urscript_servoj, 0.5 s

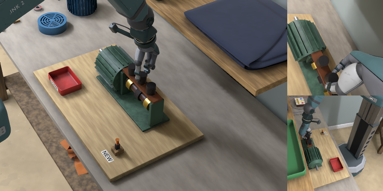R joints 1 66 77 21 -8, 656 3 1022, -36 -7 -93, 93 9 -36, 14, tips 16 26 124, 16 67 125, 6 44 67. Torso joints 937. Camera -200 -739 1979, 56 48 -68, 67 -74 3
servoj([0.0130, 1.1595, 1.3481, 0.3578, -0.1312])
rq_move(217)
set_thumb([0.016, 0.026, 0.124])
set_index([0.016, 0.067, 0.125])
set_middle([0.006, 0.044, 0.067])
set_torso([0.937])

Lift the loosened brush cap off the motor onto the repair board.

servoj([-0.0257, 1.1394, 1.4055, 0.2724, -0.6863])
rq_move(254)
set_thumb([0.018, 0.050, 0.116])
set_index([0.019, 0.042, 0.117])
set_middle([0.006, 0.044, 0.064])
